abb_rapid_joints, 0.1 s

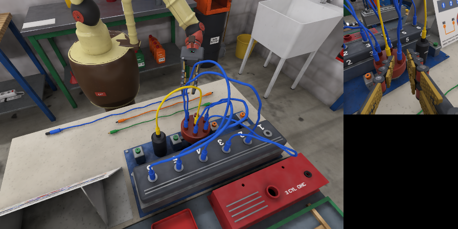R joints -76 2 68 70 -81 68 -42, 417 486 193, 92 -11 -38, -13 -99 -1, 26. Torso joints 254. Base. Camera 949 444 659, -65 -3 -76, -3 100 -2
MoveAbsJ [-75.6,2.5,68.2,69.7,-80.8,68.4,-41.8], vmax, fine, tool0;
g_MoveTo 25.7;
Set_torso [253.7];
Set_base [0.0,0.0,0.0];

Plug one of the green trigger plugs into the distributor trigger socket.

MoveAbsJ [-74.9,9.3,59.3,63.4,-59.9,69.5,-51.6], vmax, fine, tool0;
Set_base [0.2,0.0,0.0];
